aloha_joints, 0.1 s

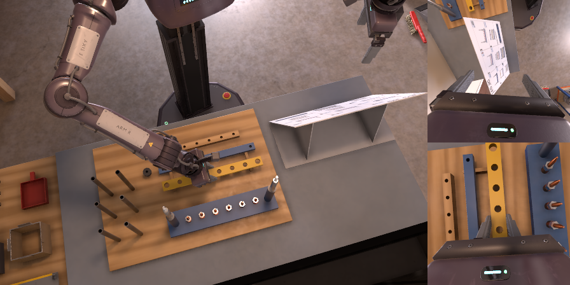R joints 73 47 -113 88 -34 5 -129, 477 -158 61, 9 42 -91, 98 -20 0, 32. L joints 156 40 -147 103 -76 43 -167, 465 299 474, 0 0 -100, -86 50 0, 110. Torso joints 863. Base. Camera 831 -284 1216, -36 15 -92, 45 89 -3
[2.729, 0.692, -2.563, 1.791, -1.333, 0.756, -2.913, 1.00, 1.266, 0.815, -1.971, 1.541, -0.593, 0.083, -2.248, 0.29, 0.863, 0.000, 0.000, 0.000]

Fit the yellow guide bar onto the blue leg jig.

[2.729, 0.693, -2.563, 1.792, -1.333, 0.755, -2.913, 1.00, 1.359, 0.864, -1.938, 1.620, -0.693, 0.099, -2.210, 0.00, 0.863, 0.000, 0.000, 0.000]
